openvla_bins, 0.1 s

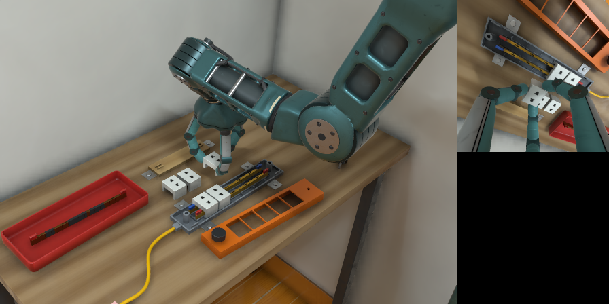R -22 14 1078, -7 80 60, -72 38 -59, 34, tips 0 -18 150, 24 14 152, -26 15 152. Base. Camera 733, 5 -79 -61

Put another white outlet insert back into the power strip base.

134 133 124 128 128 128 33 128 128 128 128 128 128 128 128 128 128 128 128
